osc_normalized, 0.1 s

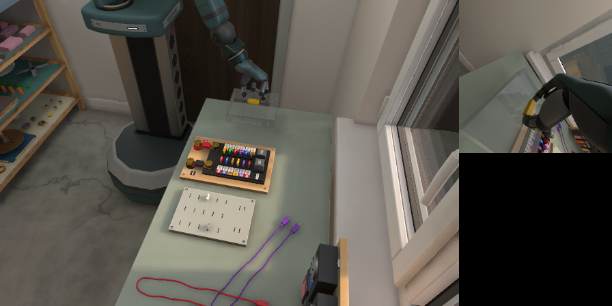R 264 560 832, 28 0 -96, 0 100 0, 21, tips 15 22 124, 16 71 125, 6 45 63. Base. Camera 1160 683 1533, -66 -15 -73, -22 98 -1

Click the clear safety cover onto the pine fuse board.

[0.000, 0.000, 0.000, 0.000, 0.000, 0.000, 0.87, 0.000, 0.000, 0.000, 0.000, 0.000, 0.000, 0.000, 0.000, 0.000, 0.145, 0.000, 0.000]
